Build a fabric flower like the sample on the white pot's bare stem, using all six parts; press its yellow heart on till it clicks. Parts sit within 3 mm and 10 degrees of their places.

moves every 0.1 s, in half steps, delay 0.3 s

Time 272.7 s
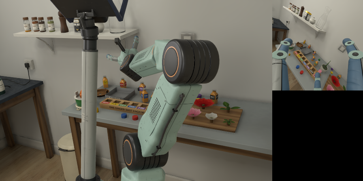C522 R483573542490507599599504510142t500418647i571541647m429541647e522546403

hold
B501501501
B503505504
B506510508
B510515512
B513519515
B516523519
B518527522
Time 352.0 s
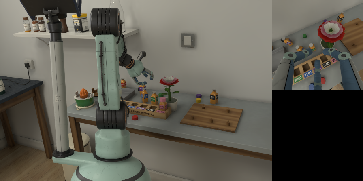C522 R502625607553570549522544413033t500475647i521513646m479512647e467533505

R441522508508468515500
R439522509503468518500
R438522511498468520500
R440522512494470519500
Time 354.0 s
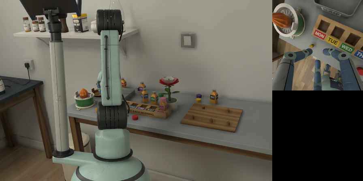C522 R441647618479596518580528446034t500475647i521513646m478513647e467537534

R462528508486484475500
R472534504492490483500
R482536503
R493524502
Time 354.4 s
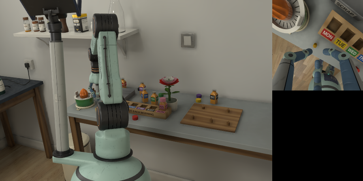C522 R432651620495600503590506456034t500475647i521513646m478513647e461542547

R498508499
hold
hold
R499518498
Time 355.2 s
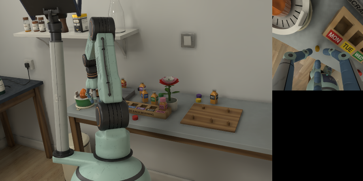C522 R428660620500600501591501459034t500475647i521513646m478513647e457546554

R500522500
R500520500
R500516500
R500510500
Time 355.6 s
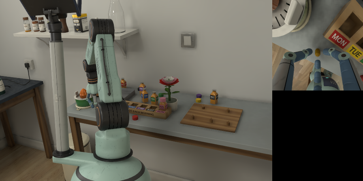C522 R428667620500600501591501459034t500475647i521513646m478513647e455548558

hold
hold
hold
Rt500512500i490494500m511494500
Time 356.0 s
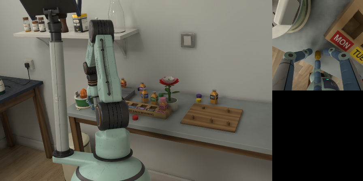C522 R428670620500600501591501459034t500475647i521513646m478513647e455550559

hold
Rt500511500i490494500m510494500
Rt500504498i495497498m506497497
Rt500511493i486491491m515491490
Rt500518489i477486484m523486483
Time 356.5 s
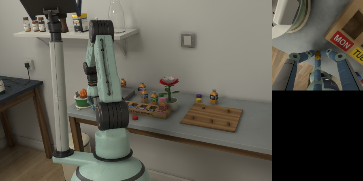C522 R428670620500600501591501459015t500485647i514509647m486508647e455550559

R500496500t500520488i475486482m525486482
R500488500t500521488i474485481m526485481
R500480500
R500472500
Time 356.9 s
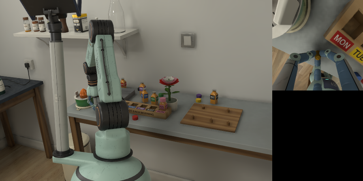C522 R428670620500600501591501459011t500487645i512507646m488507646e455550559

R500460500i474485480m526485480
R500448500
R500454500
R500476500
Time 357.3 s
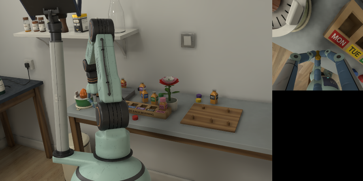C522 R428664620499600501591501459010t500488645i512507646m489507646e456548557

hold
hold
hold
R511470499
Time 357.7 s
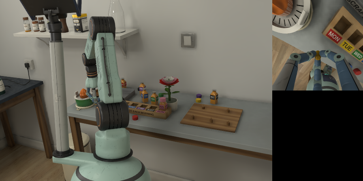C522 R428657620499600501591501459010t500488645i512507646m489507646e457546553

R528444498502500501500
R553442497502504501500
R574452495500508500500
R588456497498510499500
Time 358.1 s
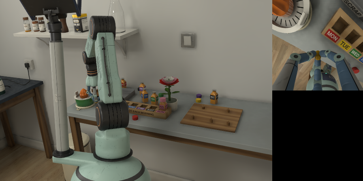C522 R430653620499600501591501459010t500488645i512507646m489507646e458545552

R593456494498510499500
R593454494498512499500
R593454494501514498500
R595454495501514498500
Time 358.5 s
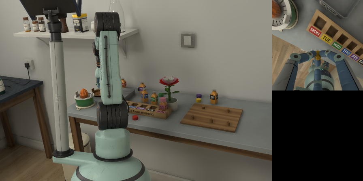C522 R446642619499600501589502454010t500488645i512507646m489507646e464541543

R593456494501512498500
R593456494501514498500
R595456495501514496500
R593456496503512497500
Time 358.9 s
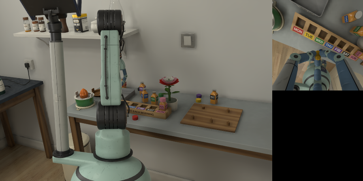C522 R467632617499600502584502445010t500488645i512507646m489507646e468538536

R593456494503514497500
R595460495501514498500
R597462495501514498500
R599468496501512498500
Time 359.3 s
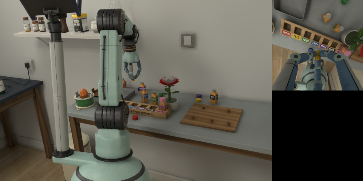C522 R487622616500600504578502438010t500488645i512507646m489507646e469537532

R600476494499512498500
R602486495496512499500
R597494495496510499500
R582500497496508499500
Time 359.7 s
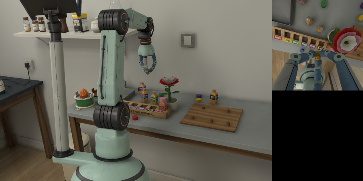C522 R509615614501600504572502430010t500488645i512507646m489507646e472537533

R563506498498506501500
R546512499498504501500
R534516498498502501500
R521520498
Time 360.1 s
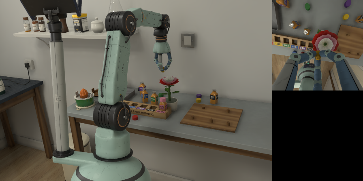C522 R528613613501600501566501425010t500488645i512507646m489507646e478541540

R511522499
hold
R500504500
hold
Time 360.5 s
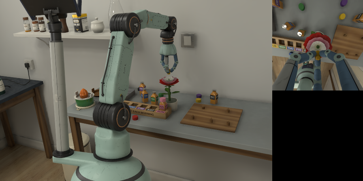C522 R535617612499600500565501424010t500488645i512507646m489507646e483543543

hold
R498510501501502498500
R498522501
R498524499
R500518500
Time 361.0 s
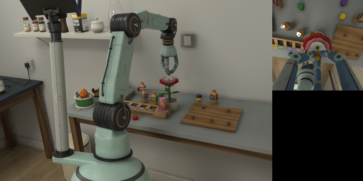C522 R535618612500600500565500424010t500488645i512507646m489507646e483543543

R500516500
R500514500
R500508500
R500504500
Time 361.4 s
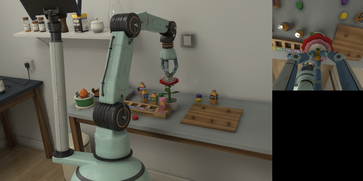C522 R534623612500600500565500424010t500488645i512507646m489507646e483543544

hold
Ri474484480m526486481
hold
R500504500
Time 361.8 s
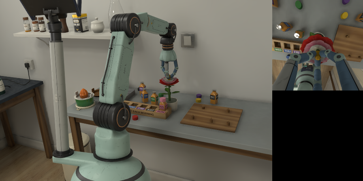C522 R534625612500600500565500424010t500488645i512507646m489507646e483543544

R500510500
R500514500
R500512500
R500516500
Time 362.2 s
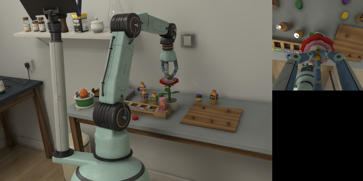C522 R534625612500600500565500424010t500488645i512507646m489507646e483543544

R500522500500500500500
R500526500
R500528500i475485481m526485481
hold
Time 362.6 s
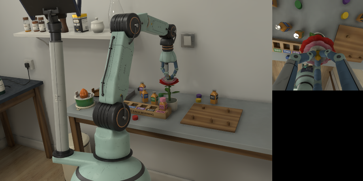C522 R534626612501600501565500424010t500488645i512507645m489507645e483544544

hold
R502514501
R502504501
R502498501
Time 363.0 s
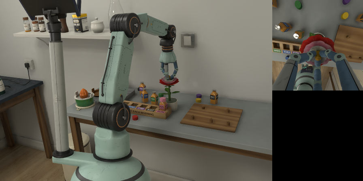C522 R534627612501600502565500424010t500488645i512507645m489506645e483543544

R500494500
hold
hold
R500498500t500516491i480488487m521488486
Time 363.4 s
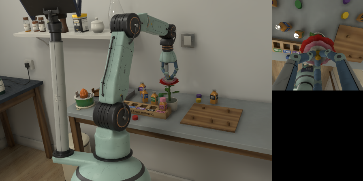C522 R534626612501600501565500424010t500488645i512507645m489507645e483544544

R502500501t500506497i493496496m507496496
Rt500499500i501500500m499500500
Rt500497500i503501500m498501500
R500494500t500495500i504502500m496502500
R500486500t500487500i512507500m489507500
R500474500502500499500t500487501i509506501m488507500
R500466500505500497500t500492501i507504501m492505501
R499458498506500495500
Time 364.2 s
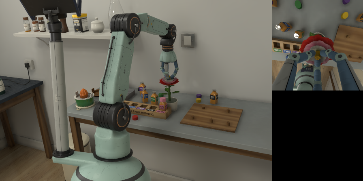C522 R534626612501600501565500424017t500484646i515508645m486508646e483543544

R496454493506498495500
R485450479506498495500
R476448462
R467462442498500501500
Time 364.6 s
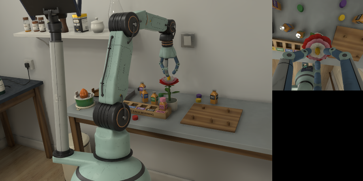C522 R534619612503600504565501424040t500472647i523514646m475514647e481542541

R460480432494502505500
R462492437494502505500
R468494445494500505500
R472494452494500505500
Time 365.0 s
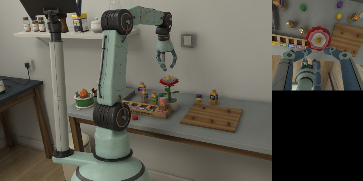C522 R529609604505600506566501424040t500472647i524514646m475514647e474537532

R476496460495500503500
R486498477
R494498492
R500500500
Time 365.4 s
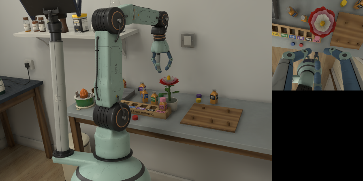C522 R522607592501600502565501424040t500472647i524514646m475514647e467535523

hold
hold
hold
hold
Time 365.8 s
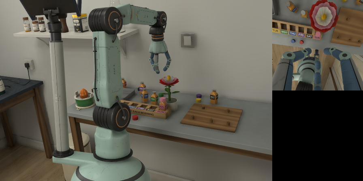C522 R520607589501600501565500424040t500472647i524514646m475514647e465534521

hold
hold
hold
hold
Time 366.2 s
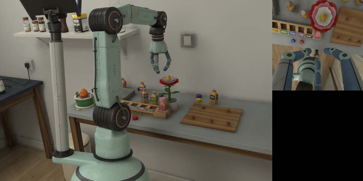C522 R520607589501600501565500424040t500472647i524514646m475514647e465534521

hold
hold
hold
hold
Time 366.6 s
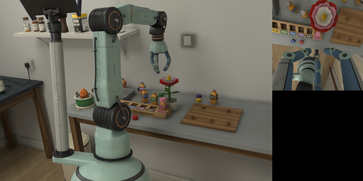C522 R520607589501600501565500424040t500472647i524514646m475514647e465534521

done
